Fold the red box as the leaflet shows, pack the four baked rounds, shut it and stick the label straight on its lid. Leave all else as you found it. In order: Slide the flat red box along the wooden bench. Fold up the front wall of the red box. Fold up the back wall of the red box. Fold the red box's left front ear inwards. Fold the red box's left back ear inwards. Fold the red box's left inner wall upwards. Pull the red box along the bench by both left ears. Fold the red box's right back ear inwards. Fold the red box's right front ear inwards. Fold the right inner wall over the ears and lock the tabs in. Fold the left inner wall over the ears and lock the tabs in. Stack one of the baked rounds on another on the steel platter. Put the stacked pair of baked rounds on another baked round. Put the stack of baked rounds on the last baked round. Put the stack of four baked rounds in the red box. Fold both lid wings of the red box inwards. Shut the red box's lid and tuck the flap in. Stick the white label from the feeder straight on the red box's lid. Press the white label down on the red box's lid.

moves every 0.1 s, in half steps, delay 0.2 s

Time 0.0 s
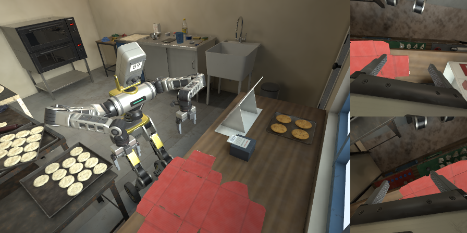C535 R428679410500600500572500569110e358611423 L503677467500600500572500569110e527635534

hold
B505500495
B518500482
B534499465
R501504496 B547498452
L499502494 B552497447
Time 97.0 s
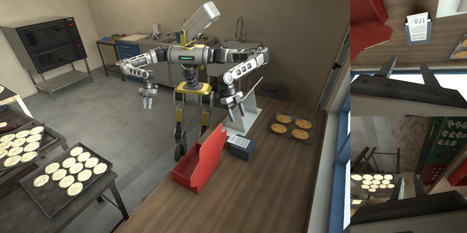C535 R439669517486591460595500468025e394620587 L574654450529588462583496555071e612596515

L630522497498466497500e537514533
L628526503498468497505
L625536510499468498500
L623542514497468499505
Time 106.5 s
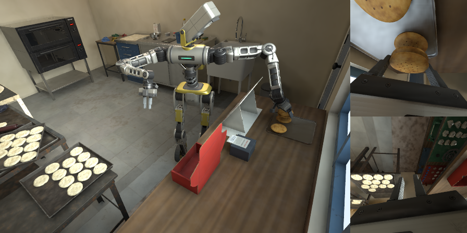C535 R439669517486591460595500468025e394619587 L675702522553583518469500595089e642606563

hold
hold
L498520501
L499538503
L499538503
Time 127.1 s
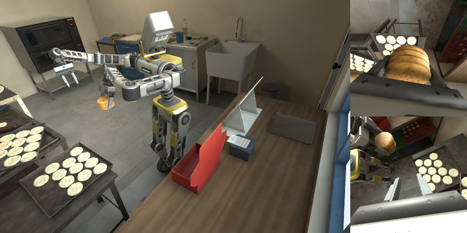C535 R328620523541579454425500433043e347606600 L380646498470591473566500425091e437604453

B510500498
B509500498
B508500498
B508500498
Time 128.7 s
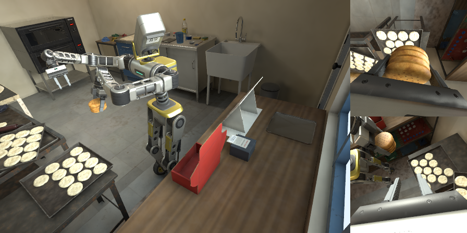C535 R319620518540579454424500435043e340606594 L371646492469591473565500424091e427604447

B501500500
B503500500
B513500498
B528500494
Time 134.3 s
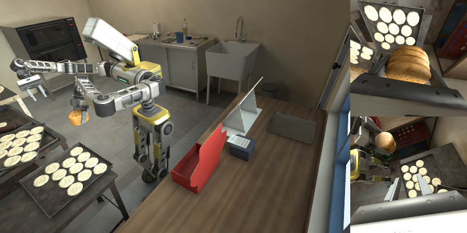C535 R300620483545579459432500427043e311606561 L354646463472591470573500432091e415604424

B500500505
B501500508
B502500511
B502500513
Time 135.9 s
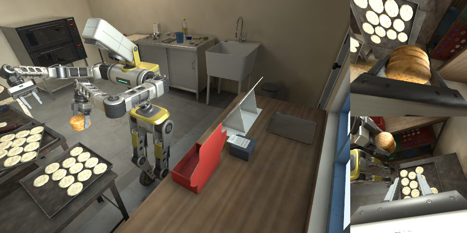C535 R306620462551579465443500418043e306606541 L362646450477591467582500442091e428604421

hold
B500500501
B501500503
B501500506
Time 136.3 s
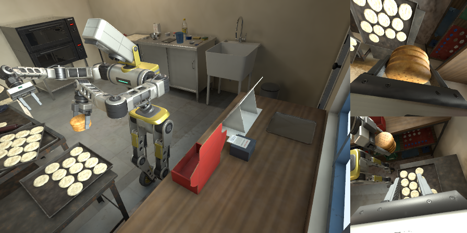C535 R306620461551579466444500417043e305606540 L362646449477591466583500444091e429604420

B501500509
B501500511
B502500513
B502500514
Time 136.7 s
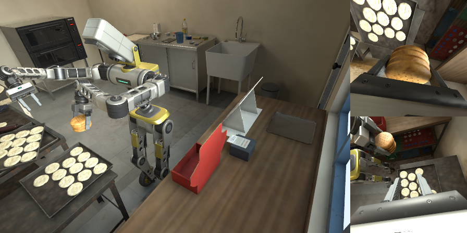C535 R307620458552579467446500416043e305606537 L363646448478591466583500445091e430604420

B502500516
B502500517
B502500517
B502500516
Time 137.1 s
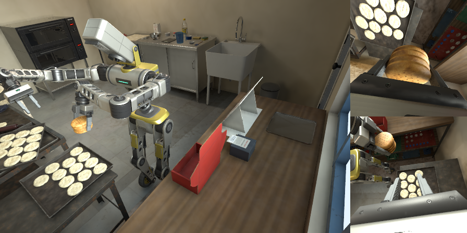C535 R310620452553579469450500414043e304606529 L367646444480591465586500449091e436604419

B503500516
B502500515
B502500514
B501500512
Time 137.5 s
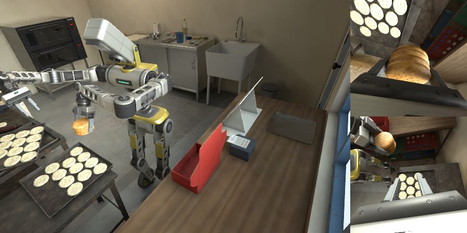C535 R313620445555579472454500411043e303606522 L370646440481591464588500453091e440604419

B501500510
B501500507
B501500504
B501500502
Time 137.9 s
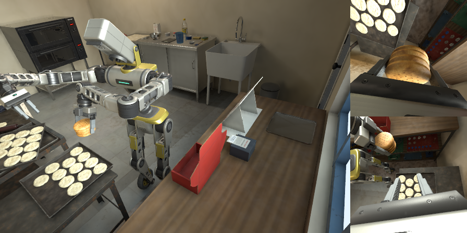C535 R316620440556579474457500410043e303606518 L373646437483591463590500456091e443604419

B500500502
B500500504
B501500506
B501500509
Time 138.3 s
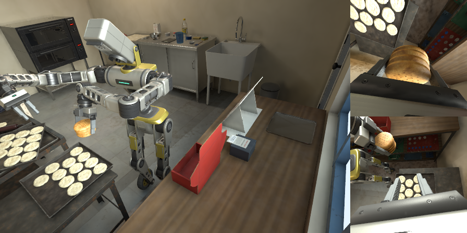C535 R316620439556579474458500409043e303606517 L373646437483591463590500457091e443604418

B501500511
B502500513
B502500514
B502500516
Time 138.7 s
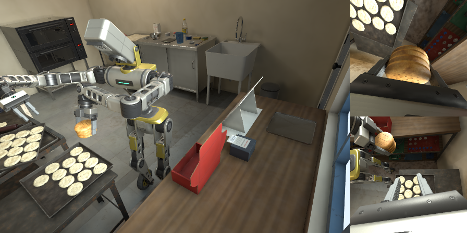C535 R318620436556579476460500408043e303606512 L375646435484591463591500460091e447604418

B502500517
B503500517
B502500516
B502500516
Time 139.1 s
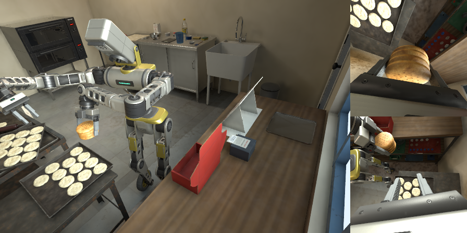C535 R322620429558579479465500406043e303606505 L379646431486591462593500464091e451604418

B502500515
B502500514
B501501512
B501500509
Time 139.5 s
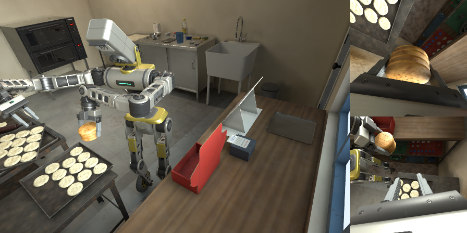C535 R326620423558579481469500405043e303606498 L383646428488591461595500468091e455604419

B501500507
B501500505
hold
B500500501
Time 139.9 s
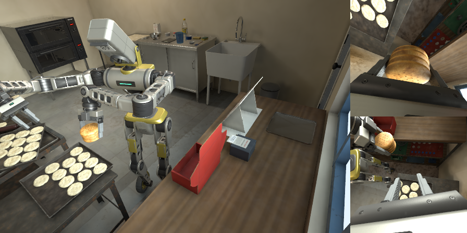C535 R328620420559579483472500404043e304606495 L385646426489591461596500471091e458604419

B500500503
B501500506
B502500509
B502500512
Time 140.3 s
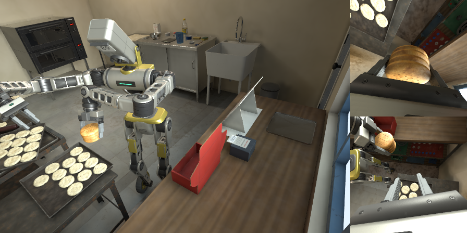C535 R329620420559579483472500404043e304606495 L386646426489591461596500472091e458604419

B501500514
B501500515
B502500515
B503500516
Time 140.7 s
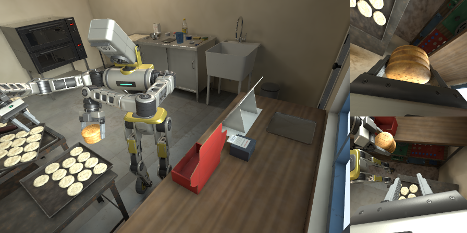C535 R332620416560579485476500403043e305606490 L389646424490591461597500475091e461604419

B503500517
B502500517
B502500516
B502500515
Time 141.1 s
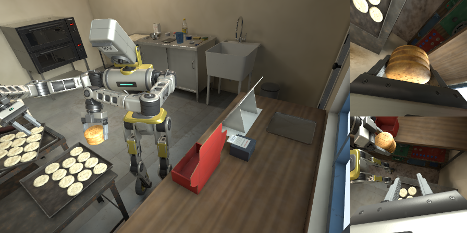C535 R338620409560579489481500402043e306606481 L394646421492591460598500480091e467604420

B502500513
B501500511
B501500509
B501500507
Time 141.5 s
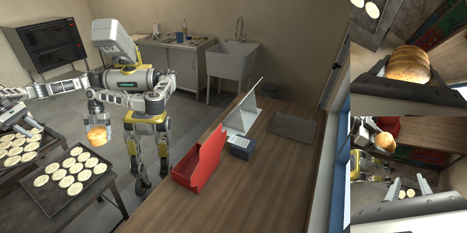C535 R342620405561579491485500401043e308606475 L398646418494591460599500484091e471604421

B501500505
hold
B500500502
B500500503
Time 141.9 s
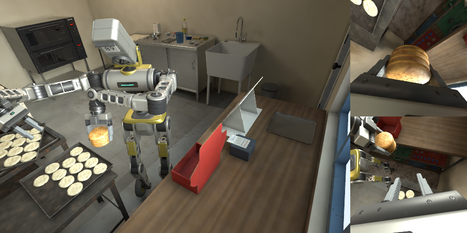C535 R344620403561579492487500401043e308606473 L400646417495591460599500486091e472604421

B501500506
B501500509
B501500512
B502500514
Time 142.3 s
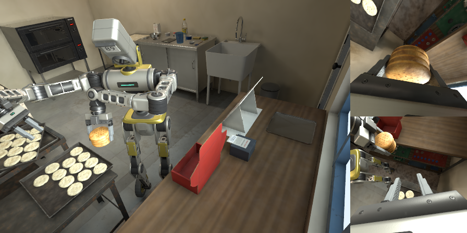C535 R346620401561579493488500401043e309606471 L401646417495591460599500487091e473604422

B502500515
B502500516
B502500517
B502500517
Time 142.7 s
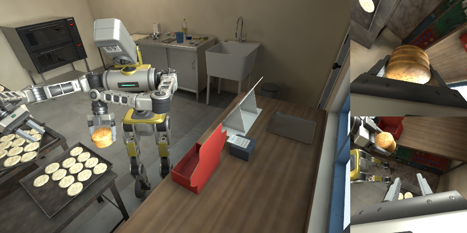C535 R350620397561579496492500400043e311606465 L405646415497591460600500492091e477604423

B502500516
B502500515
B502500515
B502500514
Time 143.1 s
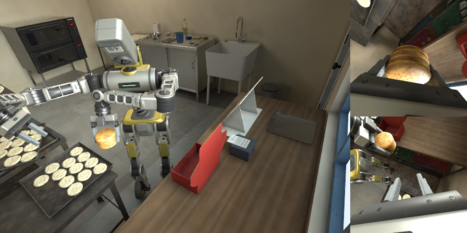C535 R356620393561579499497500400043e313606458 L410646413499591459600500497091e482604425

B502500511
B501500509
B501500507
hold
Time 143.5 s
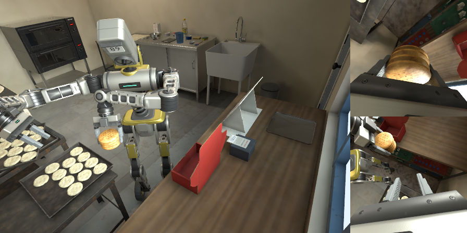C535 R361620389561579501501500400043e315606454 L413646412500591459600500500091e484604426

B500500501
B500500502
B501500504
B501500507
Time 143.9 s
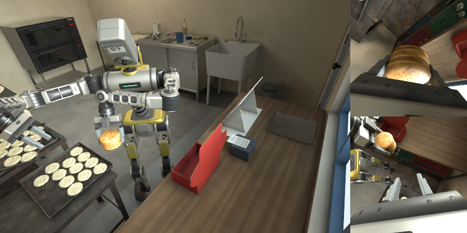C535 R362620388561579502502500400043e316606452 L415646411501591459600500501091e486604426

B501500510
B501500512
B502500513
B502500515
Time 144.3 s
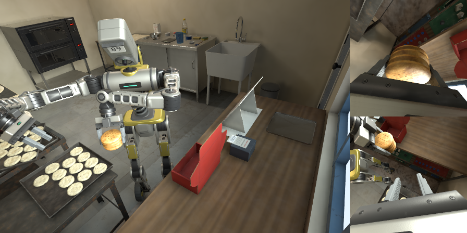C535 R365620386561579503505500400043e318606449 L417646411502591459600500504091e488604427

B502500516
B502500517
B503500517
B502500516
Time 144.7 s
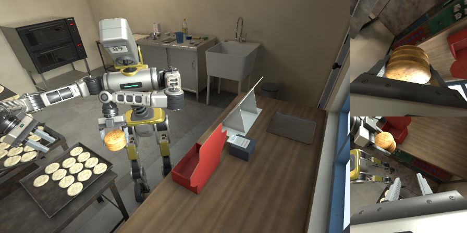C535 R371620383561579506509500400043e321606442 L422646409504591460600500508091e492604429

B502500515
B502500515
B502500514
B501500511
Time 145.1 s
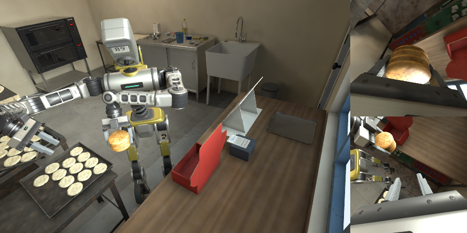C535 R377620379561579509514500401043e324606436 L427646408506591460599500513091e496604431

B501500508
B501500506
B501500504
hold
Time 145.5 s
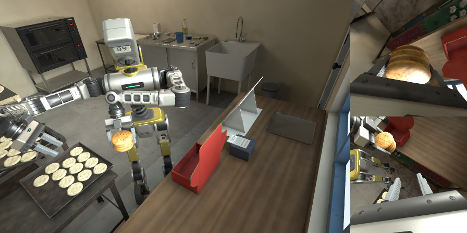C535 R381620377560579511517500401043e326606433 L430646407507591460599500516091e498604433

B500500502
B500500504
B501500507
B501500510
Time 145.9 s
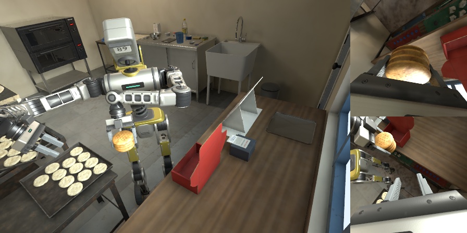C535 R382620376560579511518500402043e327606432 L431646407507591460599500517091e499604433

B502500512
B502500514
B502500515
B502500517
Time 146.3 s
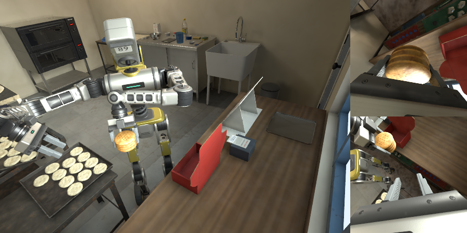C535 R387620374560579513521500402043e330606428 L434646407509591460598500520091e501604435

B502500517
B502500517
B502500516
B502500516
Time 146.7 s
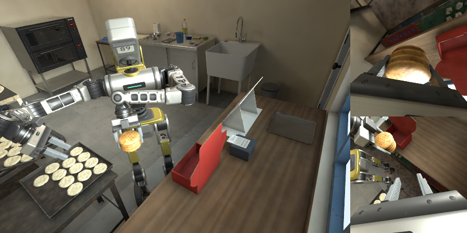C535 R394620371559579516526500403043e334606422 L439646406510591461597500525091e505604438

B502500514
B502500513
B502500511
B501500508
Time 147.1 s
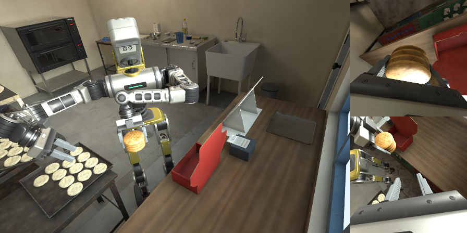C535 R399620369558579518530500405043e337606418 L444646406512591461596500529091e508604440

B501500505
B500500503
hold
B500500502
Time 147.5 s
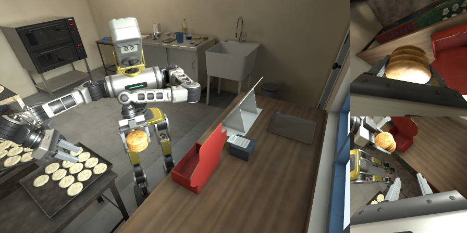C535 R403620368558579520532500405043e340606415 L446646406513591462595500531091e510604441

B501500504
B501500507
B501500508
B501500510
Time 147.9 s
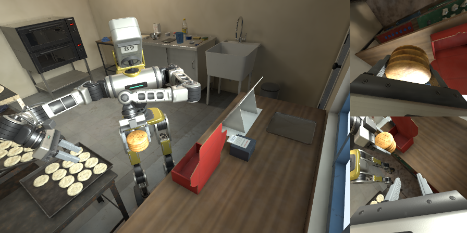C535 R404620368558579520533500406043e341606414 L447646406513591462595500532091e510604442

B502500512
B502500514
B502501516
B502501518
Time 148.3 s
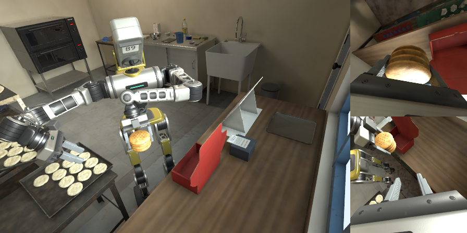C535 R409620366557579522536500407043e345606410 L451646406515591462594500535091e513604444

B503500520
B503499521
B503500522
B503500523
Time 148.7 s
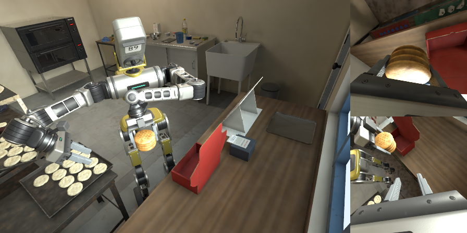C535 R418620364556579526541500409043e351606404 L457646406517591463591500541091e517604448

B503500525
R502500501 B503500526
B503500527
B504500527
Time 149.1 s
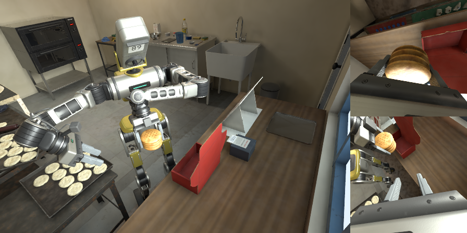C535 R428620363554579530548500412043e359606398 L464646407519591464588500547091e521604453

B504500528
B504500528
B504500529
B504501529
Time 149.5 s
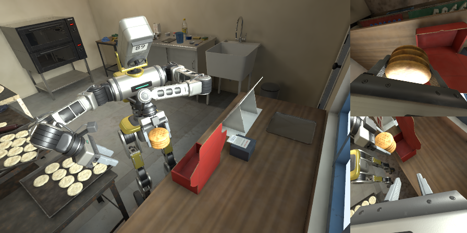C535 R441620361551579534555500416043e369606390 L473646409522591466584500554091e526604460

B503501529
B503500528
B504500528
B504500528
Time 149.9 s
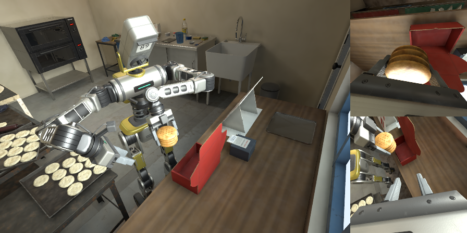C535 R454620362548579538562500421043e380606384 L482646411525591468579500561091e530604467

R501500498 B504500527
B503500526
B503500525
B503500524
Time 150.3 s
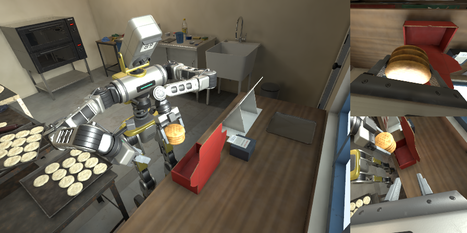C535 R467620362545579542568500427043e391606379 L490646414528591470574500568091e534604474

B503500523
B503500522
B503500520
B502500518
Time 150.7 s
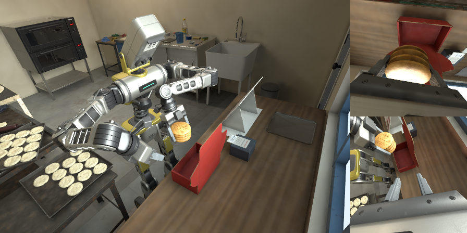C535 R477620364542579545573500432043e400606375 L497646418530591472569500573091e536604480

R499500499 B502500516
B502500515
B502500513
B501500511
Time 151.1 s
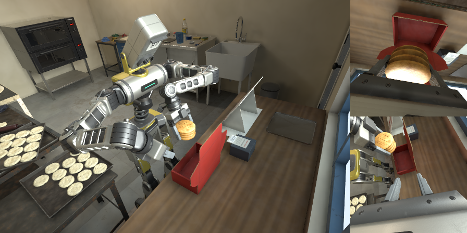C535 R484620366539579547576500435043e406606373 L502646420531591474565500576091e537604483

B501500509
R498500501 B501500507
B501500505
B501500503
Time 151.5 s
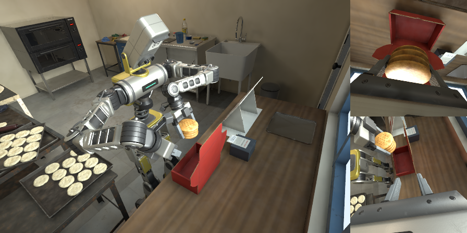C535 R489620367538579548579500438043e410606372 L505646422532591475563500578091e538604486

hold
hold
R526498500500498500500 L520498502500496500500
R547498502500494500500 L536498505500494500500
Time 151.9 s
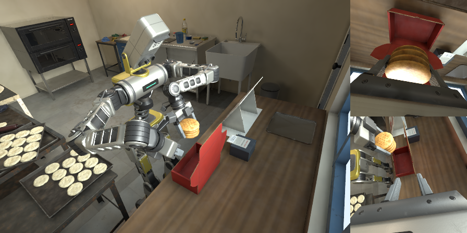C535 R491620367537579549579500439043e412606372 L506646423532591475562500579091e539604487

R539500505 L531500504498496501500
R514500502
hold
hold
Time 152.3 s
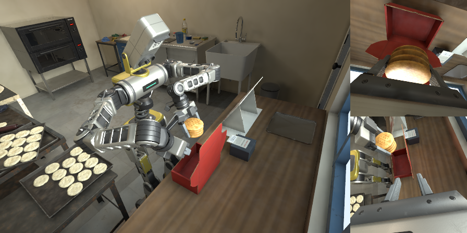C535 R498620368536579550581501441043e419605372 L511647423532591476559500580091e541604490

hold
R501502502
R500508500e500506500 L500506500e500508500
R500518500e500518500 L500516500e500520500
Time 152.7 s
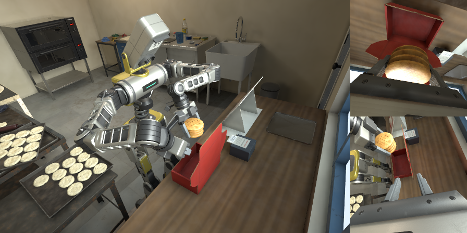C535 R497620368536579550581500441043e419605372 L511646423532591476560500580091e541604490

R500530500e497532500 L500530500e498530501
R500542500e497542500 L500540500e498538501
R500550500e497550500 L500550500e500548500
R500548500e496544501 L500548500e500546500
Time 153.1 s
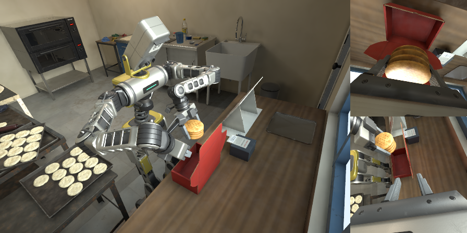C535 R497624368536579550581500441043e419608372 L511650423532591476560500580091e541608490

R500548500e497544500 L500546500e499542498
R500540500e497540500 L500538500e497536500
R500540500e500540500 L498538501e498538501
R499542498e498544501 L498542501e499544498
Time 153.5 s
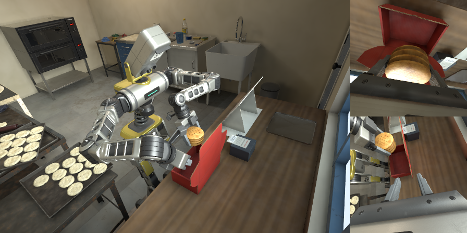C535 R497634368536579550581500441043e418618372 L511661423533591476560500580091e541618490

R500546500e500548500 L500544500e499546498
R500540500e500542500 L500540500e499540498
R500534500e498536501 L500534500e499536498
R500536500e497536500 L500536500e497536500
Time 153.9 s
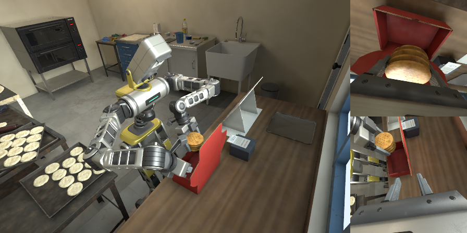C535 R497645368536579550581500441043e419630372 L511671423532591476560500580091e541629490

R500540500e497542500 L500540500e497538500
R500542500e497544500 L500540500e497540500
R500544500e498546501 L500542500e500544500
R500540500e500542500 L500540500e499544498
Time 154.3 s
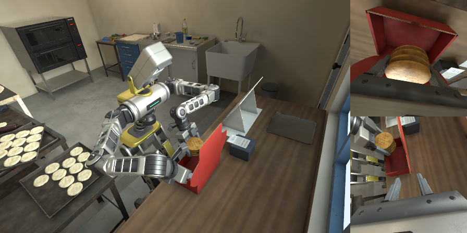C535 R497652368536579550581500441043e418636372 L511679423533591476559500580091e541635490

R500536500e500536500 L500536500e499536498
R500526500e500530500 L498526501e497526500
R500516500e501524502 L498514501e497520500
L500502500
